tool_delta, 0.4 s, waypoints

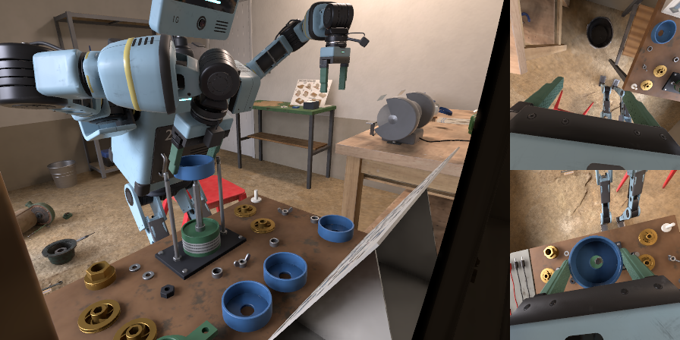R -140 195 598, -36 87 33, 67 0 74, 88. L 256 73 978, 0 100 0, -68 0 -73, 110. Base. Camera 422, -1 34 94, 100 2 0

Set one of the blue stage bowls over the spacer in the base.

R464500563500500500490 L500500500 B500500500
